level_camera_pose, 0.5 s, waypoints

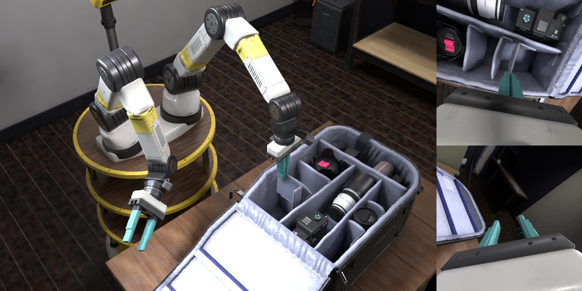R -282 1093 801, -26 28 -93, -56 -82 -9, 50. L 169 1069 1041, 3 100 -2, -70 0 -71, 4. Camera 1333, -2 67 74, 100 4 0
R430773450474528407444418491050 L542767510503600498430500429004

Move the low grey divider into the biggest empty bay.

L542790510503600497430500428000
